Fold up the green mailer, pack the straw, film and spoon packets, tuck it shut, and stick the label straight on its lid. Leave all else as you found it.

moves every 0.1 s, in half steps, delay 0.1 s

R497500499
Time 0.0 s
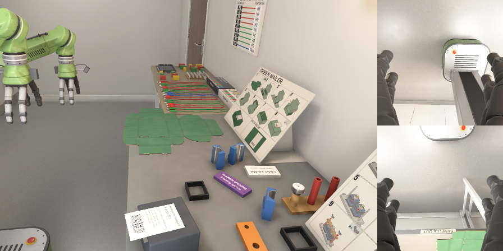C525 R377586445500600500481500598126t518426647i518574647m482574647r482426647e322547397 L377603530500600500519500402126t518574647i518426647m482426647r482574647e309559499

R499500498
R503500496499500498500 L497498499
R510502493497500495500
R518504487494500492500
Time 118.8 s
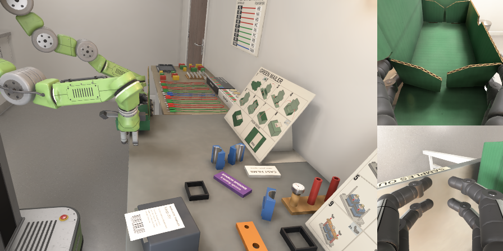C525 R458607457495587549489451586021t518482647i518519647m482519647r482481646e384561437 L449619539514530406401502486124t519578643i518438647m482437647r482577645e384557568

hold
R497496499 Lt499484505
hold
hold
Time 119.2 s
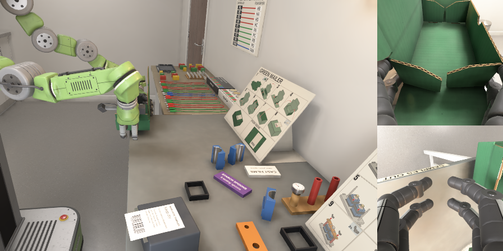C525 R458604456495587549489451587021t518482647i518519646m482519647r482481646e385559437 L449619540514530406401502486123t518577643i518438647m482437647r482577645e384557568

hold
hold
hold
hold
hold
hold
hold
hold
Lt501484505
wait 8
Lt499484505
hold
hold
hold
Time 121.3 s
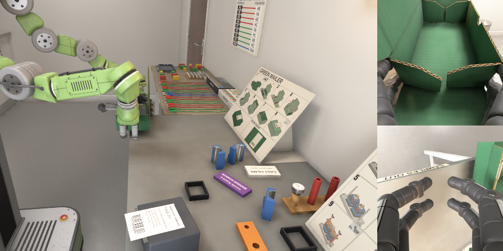C525 R458604456495587548489451587021t518482647i518519646m482519647r482481646e385559437 L449619540514530406401502486123t518577643i518438647m482437647r482577645e384557568

hold
hold
hold
Lt501484505
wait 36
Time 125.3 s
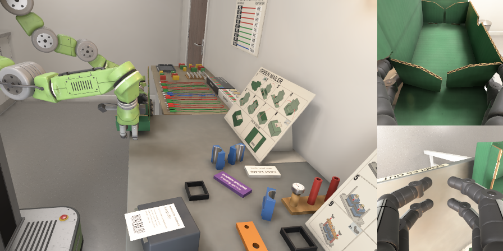C525 R458604456495587548489451587021t518482647i518519646m482519647r482481646e385559437 L449619540514530406401502486123t518577643i518438647m482437647r482577645e384557568

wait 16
Lt500484505
hold
hold
hold
hold
hold
hold
Li500544498
hold
hold
hold
hold
hold
hold
hold
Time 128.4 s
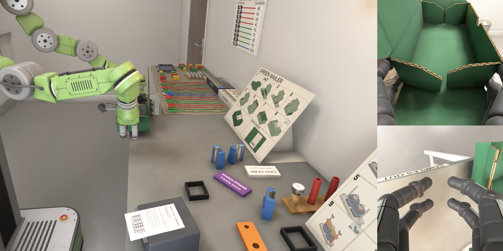C525 R458604456495587548489451587021t518482647i518519646m482519647r482481646e385559437 L449619540514530406401502486123t518577643i518438647m482437647r482577645e384557568

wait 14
Lt501485505
hold
hold
hold
hold
hold
hold
hold
hold
R497454499497500499500t500499500i500501500m500501500r500499500 Le506492504
R496412504494500501500t500493500i500506500m500506500r500494500
R492400533488498499500t500488500i500511500m500511500r500489500
R486424567484498499500i500510500
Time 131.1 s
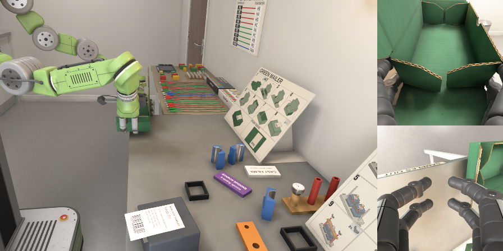C525 R458593456495589546490454588028t518477647i518522647m482522647r482478646e385551438 L450619539514530406401502486123t519577643i518438647m482437647r482577645e384556568

R486444594479500499500t500495500 Lt500484505
R486462607477500498500
R487482614477500498500
R489494613474500497500
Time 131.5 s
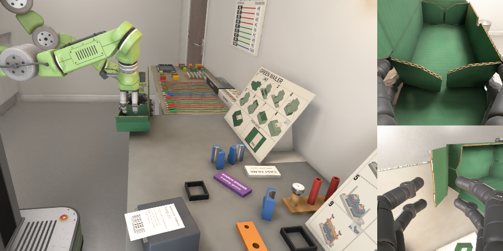C525 R455583475496595532489468594044t518470647i518530647m482529647r482471646e384546448 L449619540514530406401502486123t518577643i518438647m482437647r482577645e384556568

R489508613472500498500
R489518613471500496500
R489536604473500495500e520512568 Le503498501
R491554589476500496500
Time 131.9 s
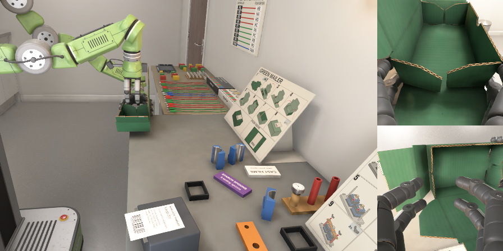C525 R453586498498599512488488599044t518470647i518530647m482530647r482470646e387546461 L449619540514530406401502486123t518577643i518438647m482437647r482577645e384556568

R495580558483500497500 Lt500485505
R497600526490500498500
R498612505496500497500
R499608498498500496500
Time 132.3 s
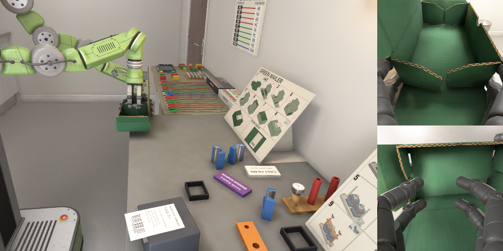C525 R452603509499600500488500599044t518470647i518530647m482530647r482470646e388554468 L449619540514530406401502486123t518577643i518438647m482437647r482577645e384556568

R499580498
R499550498
R499534498 L498498496e499506498
R498532496e501510497 L496498493e496512496
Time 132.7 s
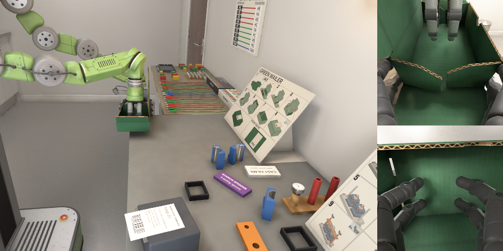C525 R453617509500600499488501599044t518470647i518530647m482530647r482470646e388558468 L449619540514530406401502486123t518577643i518438647m482437647r482577645e384556568

R499530498e502500499 L497496490e495514494
R496530497 L497494490e496512496
R496522497
R496516496m500504501
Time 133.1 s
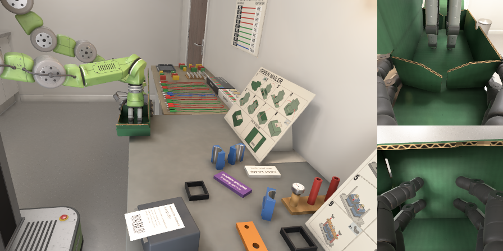C525 R453623510501600500488500599043t518470647i518529646m482527646r482470646e387560467 L449619539514532406401501485122t518577643i518438647m482436647r482577645e382559566

hold
R496516496499500503500i500502501m500505501
Rm500506502
hold
